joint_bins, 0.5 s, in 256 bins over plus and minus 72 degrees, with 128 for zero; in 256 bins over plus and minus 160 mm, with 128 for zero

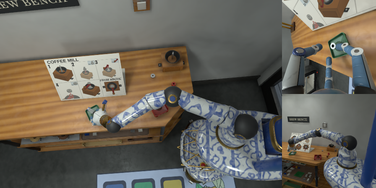R joints -156 -81 -122 63 59 -55 90, 813 -95 86, 65 -40 -65, -56 32 -76, 42, tips 0 -29 147, 26 14 147, -26 15 147. Torso joints 510. Base. Camera 435 215 1294, 8 -34 -94, -100 -8 -6

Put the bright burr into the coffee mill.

131 127 127 131 124 131 130 77 128 128 128 128 128 128 128 128 128 128 128 128 128
